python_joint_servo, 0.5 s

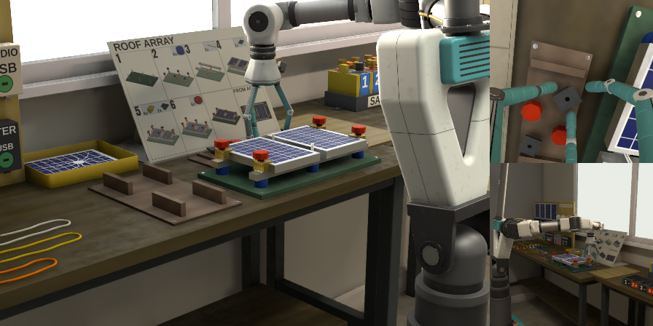R joints 106 37 -107 68 -79 82 47, 677 -207 13, 0 0 -100, -96 29 0, 48, tips 0 -30 199, 26 15 200, -26 15 199. Torso joints 251. Base. Camera -685 1087 525, 71 -64 -29, -67 -74 0
arm.servo_j([1.858, 0.640, -1.864, 1.187, -1.384, 1.437, 0.814])
arm.gripper.move(0.048)
arm.move_thumb(0.000, -0.030, 0.199)
arm.move_index(0.026, 0.015, 0.200)
arm.move_middle(-0.026, 0.015, 0.199)
torso.move(0.251)
base.move(0.000, 0.000, 0.000)

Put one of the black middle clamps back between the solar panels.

arm.servo_j([1.855, 0.640, -1.864, 1.186, -1.385, 1.434, 0.813])
arm.gripper.move(0.038)
arm.move_thumb(0.000, -0.026, 0.199)
arm.move_index(0.022, 0.013, 0.200)
arm.move_middle(-0.022, 0.013, 0.199)
